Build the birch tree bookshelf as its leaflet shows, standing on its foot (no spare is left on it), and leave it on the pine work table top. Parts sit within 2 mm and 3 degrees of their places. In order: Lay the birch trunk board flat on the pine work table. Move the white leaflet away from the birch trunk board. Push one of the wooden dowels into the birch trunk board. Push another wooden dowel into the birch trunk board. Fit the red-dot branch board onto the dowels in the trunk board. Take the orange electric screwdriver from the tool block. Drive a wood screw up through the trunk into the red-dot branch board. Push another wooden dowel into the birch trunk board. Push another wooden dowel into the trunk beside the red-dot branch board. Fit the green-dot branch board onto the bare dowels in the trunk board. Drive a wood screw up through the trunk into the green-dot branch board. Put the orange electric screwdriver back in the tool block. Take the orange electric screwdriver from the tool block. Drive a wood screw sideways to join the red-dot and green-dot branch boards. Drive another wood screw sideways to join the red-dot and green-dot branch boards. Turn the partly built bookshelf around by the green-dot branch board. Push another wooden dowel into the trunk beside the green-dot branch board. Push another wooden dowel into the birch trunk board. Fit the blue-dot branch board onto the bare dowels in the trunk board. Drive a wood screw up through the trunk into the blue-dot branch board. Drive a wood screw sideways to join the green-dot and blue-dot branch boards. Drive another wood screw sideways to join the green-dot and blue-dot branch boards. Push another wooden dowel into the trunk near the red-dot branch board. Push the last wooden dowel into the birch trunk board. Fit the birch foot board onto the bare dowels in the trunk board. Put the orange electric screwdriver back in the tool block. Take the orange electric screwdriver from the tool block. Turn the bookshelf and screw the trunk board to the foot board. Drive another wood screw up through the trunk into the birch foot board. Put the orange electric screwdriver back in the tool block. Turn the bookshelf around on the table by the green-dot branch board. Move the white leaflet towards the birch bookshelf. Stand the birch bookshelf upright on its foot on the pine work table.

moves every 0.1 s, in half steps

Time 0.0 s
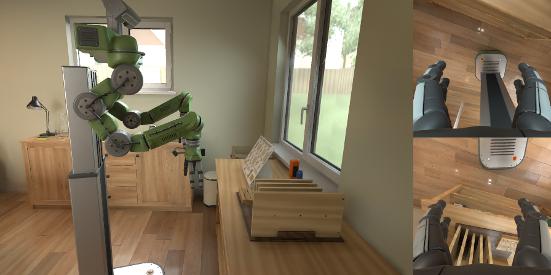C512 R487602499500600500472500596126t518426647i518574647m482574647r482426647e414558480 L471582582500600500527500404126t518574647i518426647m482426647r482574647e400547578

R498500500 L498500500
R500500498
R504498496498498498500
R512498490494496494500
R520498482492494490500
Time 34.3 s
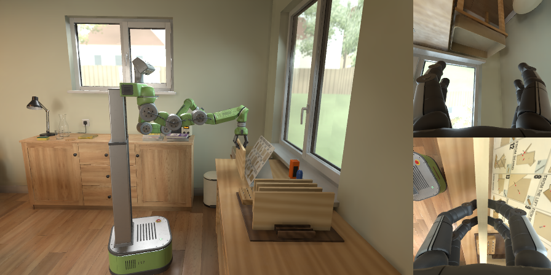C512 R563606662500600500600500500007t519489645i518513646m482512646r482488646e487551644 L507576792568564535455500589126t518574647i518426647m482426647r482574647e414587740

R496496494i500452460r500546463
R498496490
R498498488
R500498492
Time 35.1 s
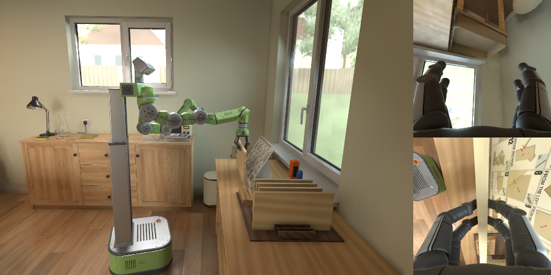C512 R565608661500600500600500499007t519489645i518512646m482512646r482488646e489550643 L507577792568564535455500589126t518574647i518426647m482426647r482574647e414587740

hold
hold
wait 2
R494496498
R492496498
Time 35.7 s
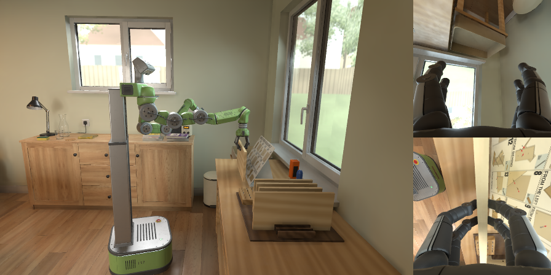C512 R565608661500600500600500499007t519489645i518512646m482512646r482488646e489550643 L507577792568564535455500589126t518574647i518426647m482426647r482574647e414587740

hold
hold
R494494498
hold
R494498498
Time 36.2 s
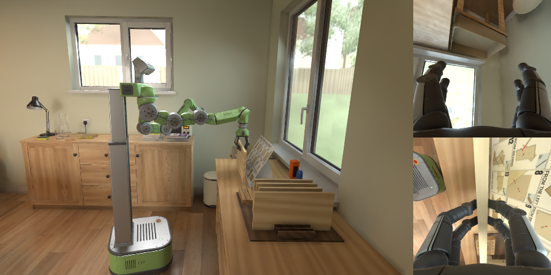C512 R565608660500600500600500499007t519489645i518512646m482512646r482488646e489550643 L507577792568564535455500589126t518574647i518426647m482426647r482574647e414587740

R494506498
R492516498
R492522498
R488524500500500494500
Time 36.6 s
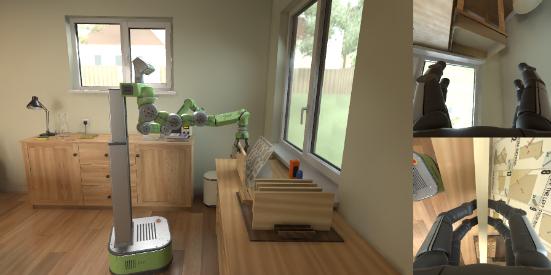C512 R564613660500600500600500499007t519489645i518512646m482512646r482488646e489553643 L507577792568564535455500589126t518574647i518426647m482426647r482574647e414587740

R476524500500500488500
R462520502500500480500e440602496
R452514500500500474500e426618496 Le506500502
R444510500500500468500e414610492
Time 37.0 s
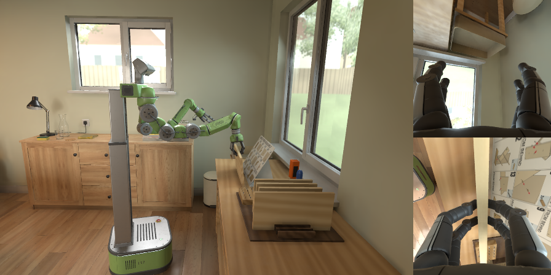C512 R558618661517599500599483499007t519489645i518512646m482512646r482488646e477574642 L507577792568564535455500589126t518574647i518426647m482426647r482574647e414587740

R440512500498500466500
R438520500498500466500
R440524500500500466500
R442526500500500464500
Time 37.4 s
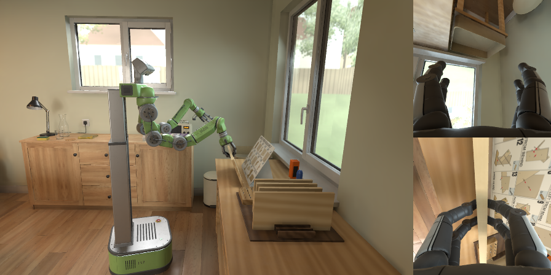C512 R546621661542591500591458499007t519489646i518512646m482512646r482488646e455594640 L507577792568564535455500589126t518574647i518426647m482426647r482574647e414587740

R444530500498500464500
R446534500498500466500
R448538498500500466500
R450540498500500464500
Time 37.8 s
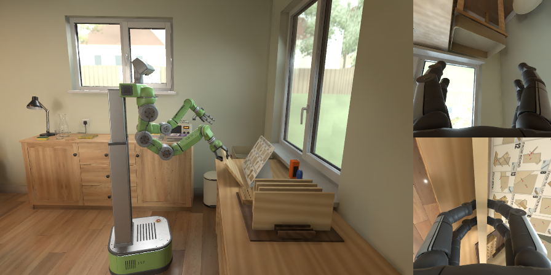C512 R535627661564577500577436499007t519489646i518512646m482512646r482488646e433609635 L507577792568564535455500589126t518574647i518426647m482426647r482574647e414587740

R454544498500500464500 L498498498
R456544498500500462500
R460546498500502462500
R462548498500502464500
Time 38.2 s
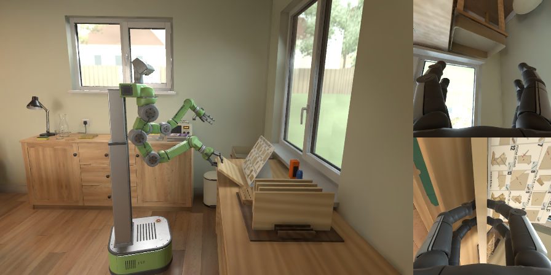C512 R528635660581559499559419499007t518488646i518512646m482512646r482488646e411618626 L507577792568564535455500589126t518574647i518426647m482426647r482574647e414587740

R464550498500500464500
R468552498498500462500
R472554498500500462500
R474554500500500464500
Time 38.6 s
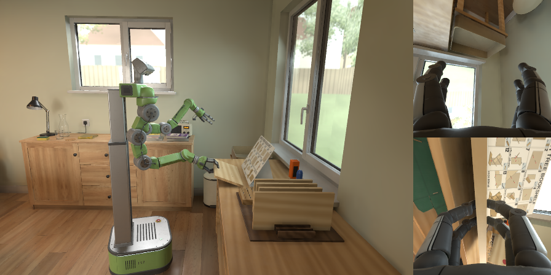C512 R521646660595532499532405500007t518488646i518512645m482512645r482488646e399621619 L507577792568564535455500589126t518574647i518426647m482426647r482574647e414587740

R478552500500500466500
R484548502500500468500
R488542500500500472500i500453461m500453462
R492534500500500476500
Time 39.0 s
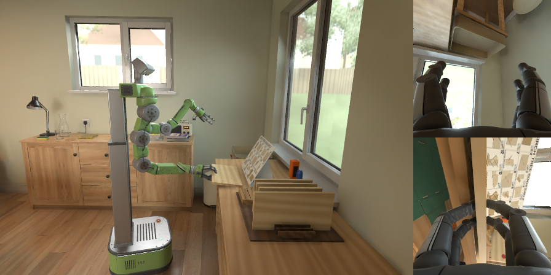C512 R519655660599513499513401500007t518488646i518512645m482512645r482488646e398624617 L507577792568564535455500589126t518574647i518426647m482426647r482574647e414587740

R494528498500500480500
R494522500500498484500
R496516500500498490500
R496508500502500494500
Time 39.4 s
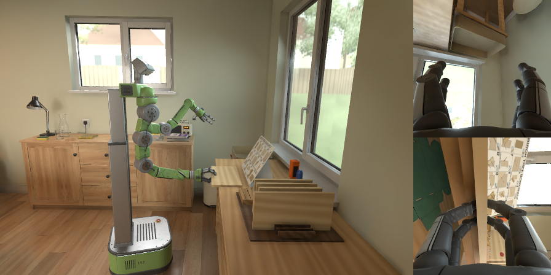C512 R518660661600500499500400500007t518489646i518512646m482512645r482489646e400626619 L507576792568564535455500589126t518574647i518426647m482426647r482574647e414587740

hold
hold
hold
hold
R500498500
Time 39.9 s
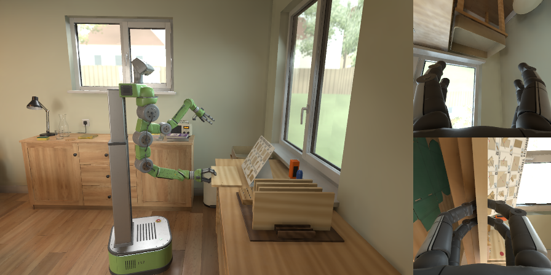C512 R518660661600500499500400500007t518489645i518512646m482512646r482489645e401626619 L507577792568564535455500589126t518574647i518426647m482426647r482574647e414587740

hold
hold
hold
R498498500
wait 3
Rt500528483i500459471m500459472r500540473
Rt500512495i500482492m500482492r500517492
Rt500499500i500500501m500500501r500500501
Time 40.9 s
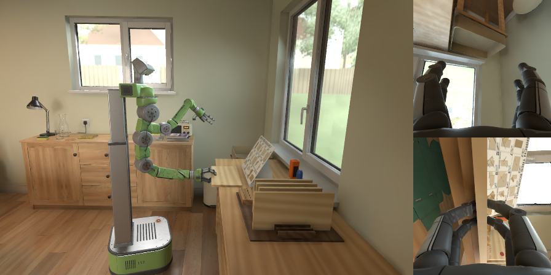C512 R518659661600500499500400500008t518488646i518512646m482512646r482488646e400626619 L507577792568564535455500589126t518574647i518426647m482426647r482574647e414587740

Rt500499500i500501500m500501500r500499500
Rt500499500i500501500m500501500r500499500
Rt500499499i500501499m500501499r500499499
Rt500496499i500504499m500505499r500495499
R500500498t500488500i500512500m500512500r500488500
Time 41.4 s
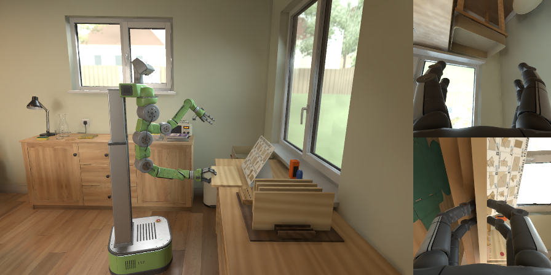C512 R518659661600500499500400500015t518484646i518515646m482515646r482485646e400626619 L507577792568564535455500589126t518574647i518426647m482426647r482574647e414587740

hold
Rt500493501i500508501m500508501
Rr500497500
hold
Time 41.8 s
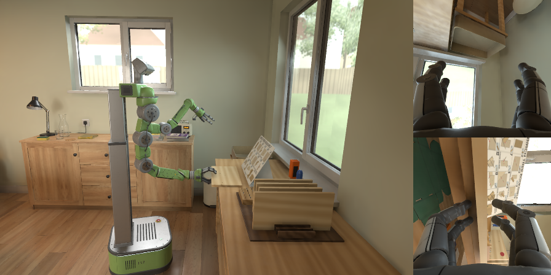C512 R518660661600500499500400500036t518474647i518526647m482526647r482474646e400626619 L507577792568564535455500589126t518574647i518426647m482426647r482574647e414587740

hold
R490502500
R480506498
R472506498
R468502500
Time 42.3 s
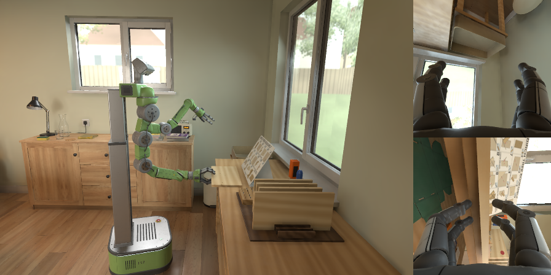C512 R515661661600500499500400500036t518474647i518526647m482526647r482474646e399626617 L507577792568564535455500589126t518574647i518426647m482426647r482574647e414587740

R462500500
R456498500
R454488500
R458476500
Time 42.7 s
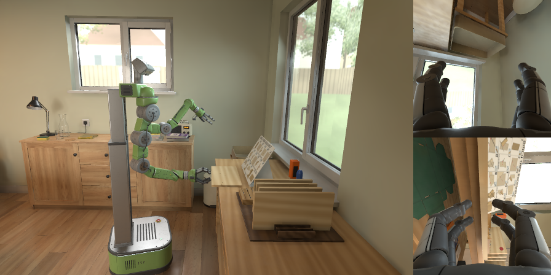C512 R506660661600501499501400500036t518474647i518526647m482526647r482474646e396624612 L507577792568564535455500589126t518574647i518426647m482426647r482574647e414587740

R468454500
R480436500
R490438500
R496454500
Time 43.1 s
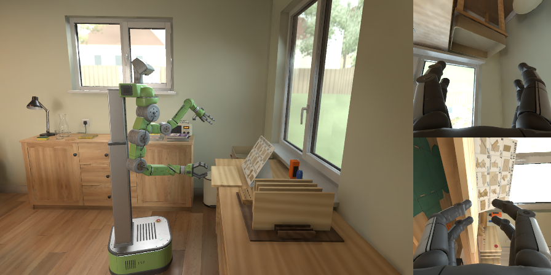C512 R501649661600501499501400500036t518474647i518526647m482526647r482474646e393622605 L507577792568564535455500589126t518574647i518426647m482426647r482574647e414587740

R500474500
hold
hold
hold
R498498498
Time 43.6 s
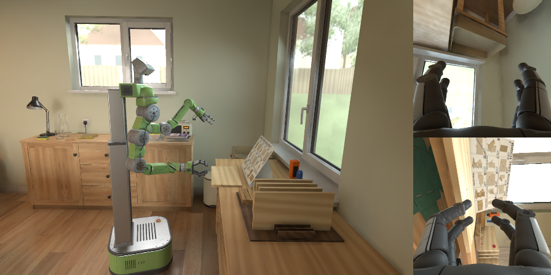C512 R502646661600500499500400500036t518474647i518526647m482526647r482474646e392622605 L507577792568564535455500589126t518574647i518426647m482426647r482574647e414587740

hold
R498492498 L498492498
R498482500e500482500 L498480498e500482500
R498468500e502466502 L498466500e500466500
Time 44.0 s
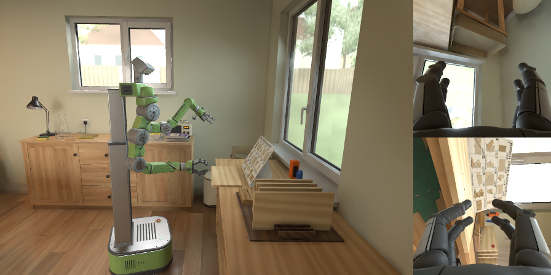C512 R502643661600500499500400500036t518474647i518526647m482526647r482474646e392621605 L507574792568564535455500589126t518574647i518426647m482426647r482574647e415585740

R498456500e500456502 L498454500e500456500
R498446498e498456498 L498448498e504452502
R500446498e498456498 L498446498e504452502
R500454498e500458500 L498452498e502456500
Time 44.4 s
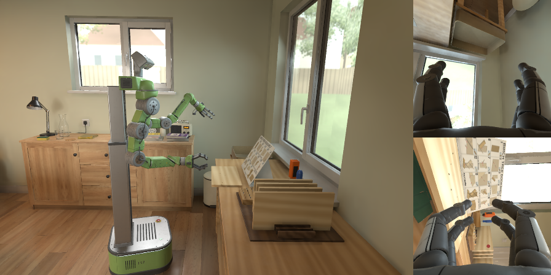C512 R502632661600500499500400500036t518474647i518526647m482526647r482474646e392611604 L507563792568564535455500589126t518574647i518426647m482426647r482574647e415576740

R498458500e500458500 L498456500e500458500
R498458500e500458500 L498456500e500458500
R498458500e500458500 L498456498e500458500
R498458498e500458502 L498458498e500460500
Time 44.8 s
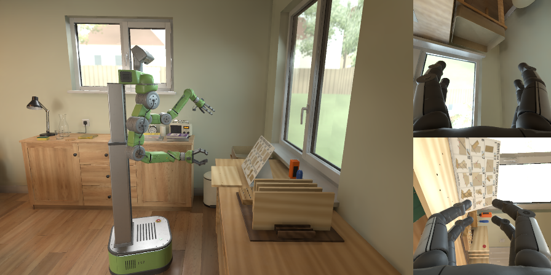C512 R502624661600500499500400500036t518474647i518526647m482526647r482474646e392602604 L507555792568564535455500589126t518574647i518426647m482426647r482574647e415567740

R498456498e500458500 L498456498e500458500
R498456500e500458500 L498456500e500458500
R498458500e500458502 L498458498e500458500
R500458500e500458502 L498458498e500458500
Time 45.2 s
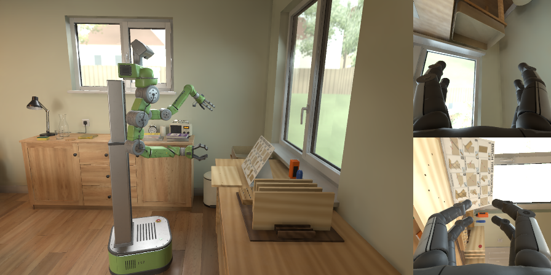C512 R502615661600500499500400500036t518474647i518526647m482526647r482474646e392593604 L507546792568564535455500589126t518574647i518426647m482426647r482574647e415558740

R500464498e500458502 L498462498e498462498
R498476498e502464504 L498474500e496470498
R498488498 L498488500
R498496500
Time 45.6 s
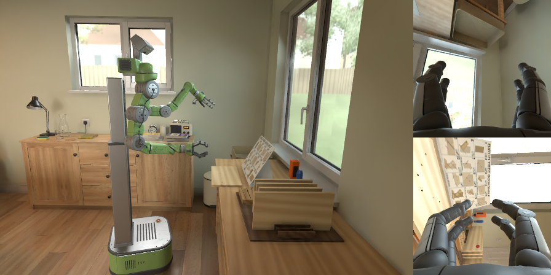C512 R502611661600500499500400500036t518474647i518526647m482526647r482474646e392586605 L507541792568564535455500589126t518574647i518426647m482426647r482574647e414552740

hold
L498496498
hold
hold
B504500494
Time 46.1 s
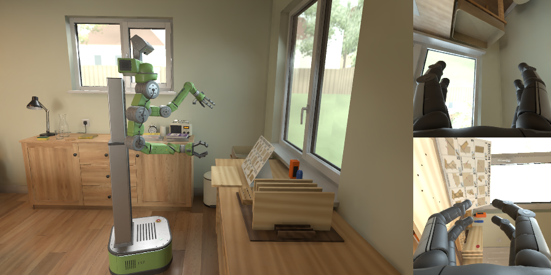C512 R502611661600500499500400500036t518474647i518526647m482526647r482474646e392586605 L507541792568564535455500589126t518574647i518426647m482426647r482574647e414552740

B511501484
B519501472
B527501461
B535501451
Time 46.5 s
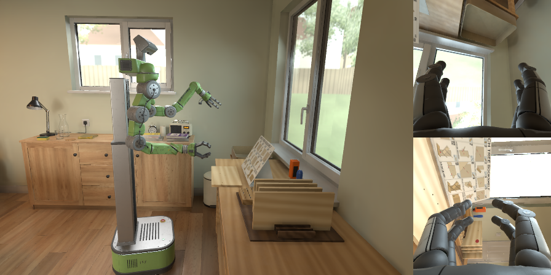C512 R508610652599500490500400500036t518474647i518526647m482526647r482474646e394586606 L525541782572564528463500593126t518574647i518426647m482426647r482574647e426552739

B541502442
B545501434
B549500427
B553500423
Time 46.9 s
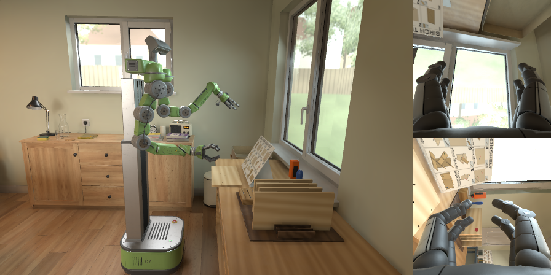C512 R521610635596500473500400500036t518474647i518526647m482526647r482474646e400586609 L560542760575564516479500598126t518574647i518426647m482426647r482574647e457552733

B555501420
B556501419
B555500420
B553500423
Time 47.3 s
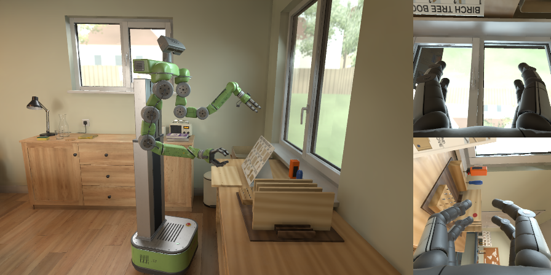C512 R532611607587500452500400500036t518474647i518526647m482526647r482474646e409586610 L599542720576564498503500600126t518574647i518426647m482426647r482574647e493552718

B550500427
B546501433
B541501441
B534501450
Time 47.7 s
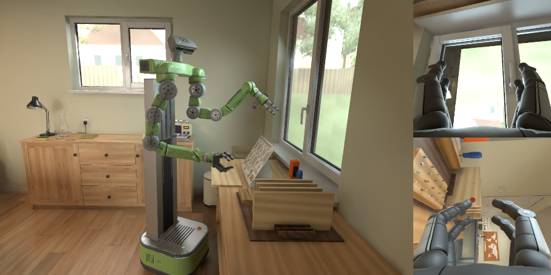C512 R536611579575500434500400499036t518474647i518526647m482526647r482474646e415586609 L626542675574564481524500597126t518574647i518426647m482426647r482574647e519552698

B528501460
B520501471
B512501483
hold
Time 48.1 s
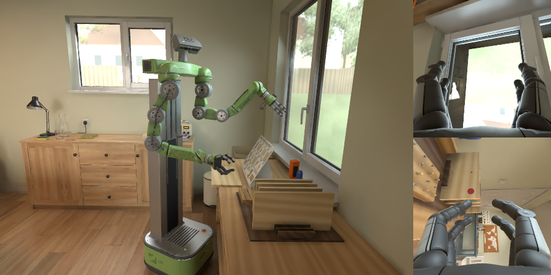C512 R536611570570500428500400499036t518474647i518526647m482526647r482474646e418586608 L633542659573564476531500595126t518574647i518426647m482426647r482574647e530552688

hold
hold
hold
hold
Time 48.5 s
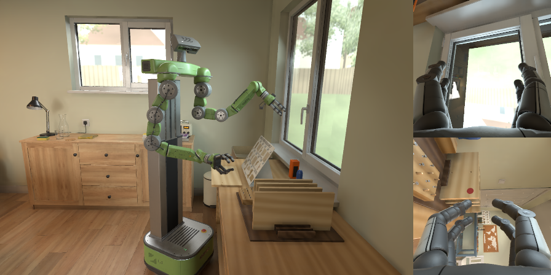C512 R535610571570500428500400500036t518474647i518526647m482526647r482474646e419586609 L632541659573564476531500595126t518574647i518426647m482426647r482574647e530552688

hold
hold
hold
hold
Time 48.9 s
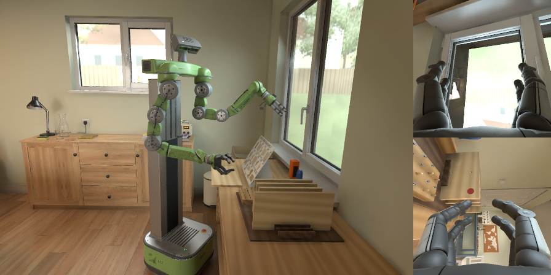C512 R536611570570500428500400500036t518474647i518526647m482526647r482474646e419586609 L633541659573564476531500595126t518574647i518426647m482426647r482574647e530552688

R502472490498500506500 L492510500506506504500t500496500i500504500m500504500r500496500
R508444478494500514500 L490526498514512508500t500490500i500510500m500510500r500490500
R514420468492498522500 L488538498522518512500t500488500i500512500m500512500r500488500
R518406460490498526500 L488544500526522514500t500490500i500511500m500511500r500489500
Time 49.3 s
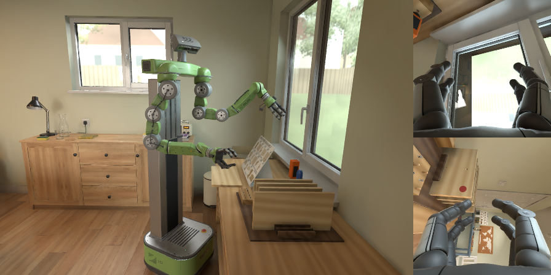C512 R538598565570505429512401504036t518474647i518526647m482526647r482474646e418585611 L631548658566572477541492591111t518563647i518437647m482437647r482563647e531551688

R520398454490496528500 L488548502526524514500t500493500i500511500m500511500r500489500
R522400450488496530500 L488548506524524514500t500494500i500511500m500511500r500489500
R524404448486494534500 L488546506524524516500t500495500i500511500m500511500r500489500
R528410446486494536500 L486544506524526516500t500494500i500511500m500511500r500489500
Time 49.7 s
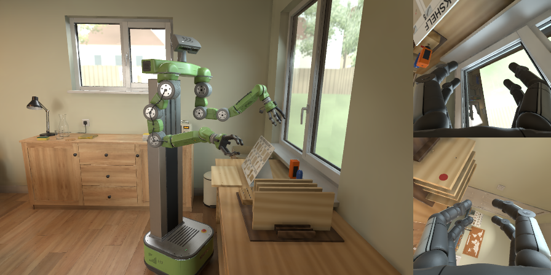C512 R544578554570515430533407513036t518474647i518526647m482526647r482474646e424583616 L628558659554582480558482580090t518555647i518449647m482449647r482551647e533551687

R530420446486492536500 L484544506524526516500t500493500i500511500m500511500r500489500
R532432448486492536500 L484544508522526516500t500492500i500511500m500511500r500489500
R532440452486490536500 L482540506522528516500t500492500i500511500m500512500r500489500
R530446460488488536500 L480538508520530516500t500491500i500512500m500512500r500488500
